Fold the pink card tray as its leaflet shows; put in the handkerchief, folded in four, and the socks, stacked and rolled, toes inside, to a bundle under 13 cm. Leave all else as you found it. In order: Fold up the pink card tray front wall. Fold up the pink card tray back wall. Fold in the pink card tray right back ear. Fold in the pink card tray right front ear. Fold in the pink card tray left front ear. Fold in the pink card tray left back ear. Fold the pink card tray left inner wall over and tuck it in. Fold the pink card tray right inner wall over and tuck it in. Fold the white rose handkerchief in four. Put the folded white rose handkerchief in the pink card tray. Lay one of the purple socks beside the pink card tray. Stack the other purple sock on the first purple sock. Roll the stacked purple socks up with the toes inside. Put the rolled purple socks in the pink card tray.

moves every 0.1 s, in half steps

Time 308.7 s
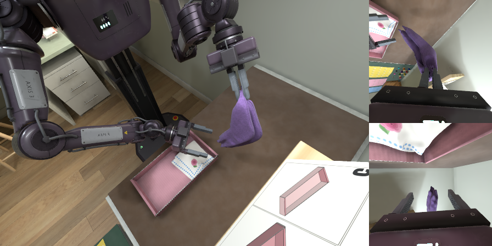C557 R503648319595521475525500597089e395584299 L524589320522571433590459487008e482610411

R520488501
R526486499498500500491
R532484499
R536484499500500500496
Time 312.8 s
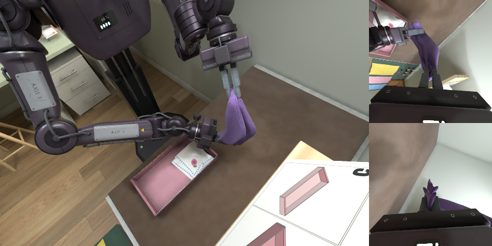C557 R525642316595521476529413539004e397593307 L518588322517574435593465485008e486609412

R498498502563514484500 L492502502502502504500
R498498502563514484500e490514514 L492504498502502504500
R500498500563514484500 L494504498504502504500
R500500500563514484500 L496506498504502504500
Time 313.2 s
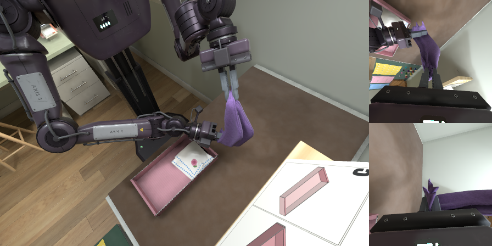C557 R525642316595521475517403484004e394596311 L517589321513576437593469482008e486609411

R498500502565514484500 L498508500502500504500
R498498502565514482500 L498508502502500504500
R498498504563514482500 L498510504504502504500
R500498502563514484500 L498512504504502506500
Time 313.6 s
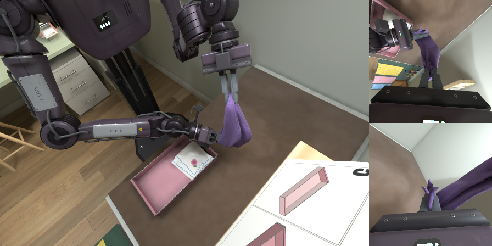C557 R525642316595520475503418443004e390601316 L517592321510578438594472481008e484608410

R500498502565514484500e493514518 L500512506504502506500
R500498502563514484500 L502514508504500504500
R498498502561514484500 L502514510504500504500
R498500502559512484500 L502512512504502504500
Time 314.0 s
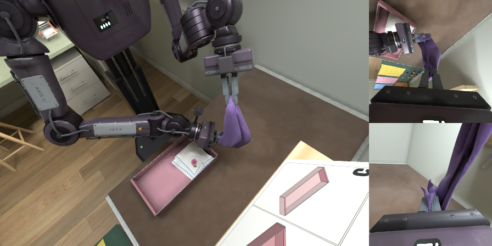C557 R525642316595521475487455412004e388604321 L517595322507580441595477479008e483609410

R500498502554512486500 L502510510502502504500
R500498502548510488500 L502510506502500504500
R498498502538508489500 L500508504504500502500
R498500502530506493500 L498504502502500502500
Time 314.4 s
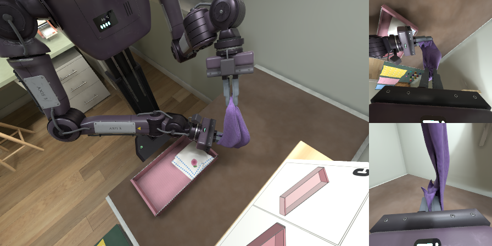C557 R525642316595521475476494403004e386607326 L518598324504582443595480478008e482609410

R500498502518504495500
L500498502500500500500
R498498500
L498498502
hold
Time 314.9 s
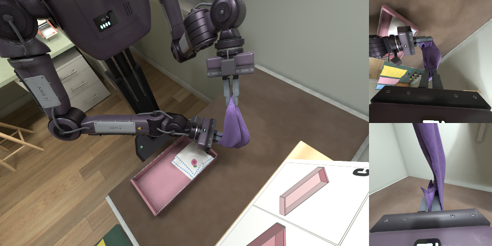C557 R525642316595520476475500403004e386608327 L518598323504582443595480478008e482609410

hold
R500498502510502498500 L500500504
R500498502522506495500 L500504504502502502500
R498500502532508491500e502504510 L502506504
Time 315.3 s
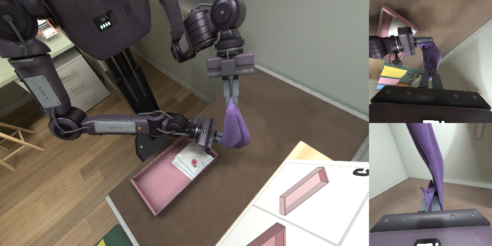C557 R525642316595521475473508404004e386608328 L518599324503583444595481477008e482609410

R498500502540508489500 L504508506502500504500
R498500502548510488500 L506512510504500504500
R500498502554512486500 L506514512506502504500
R500498504556512486500 L510516514
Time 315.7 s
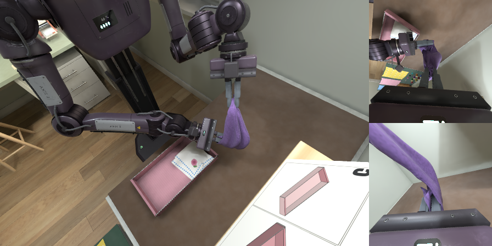C557 R525642316595521475468544416004e385610333 L519601325500584446596484476008e481609410

R498498502559512484500 L511516516504500504500
R498498500561514484500 L511520520506500504500
R498498500563514484500 L513520522506500504500
R498498502563514484500 L511516516506502504500
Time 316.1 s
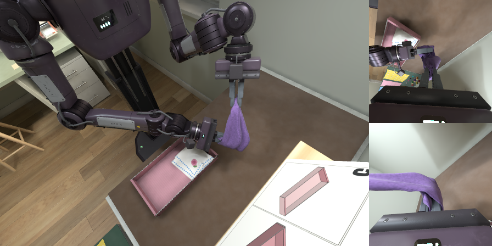C557 R525642316595521475469581450004e385613341 L522606329497586449596488475008e481610411

R500498502563514484500e505508530 L508512508504502502500
R500498502565514482500 L506512502504500502500
R498500502565514482500 L504514502504500502500
R498500502563514484500 L502514504504502502500
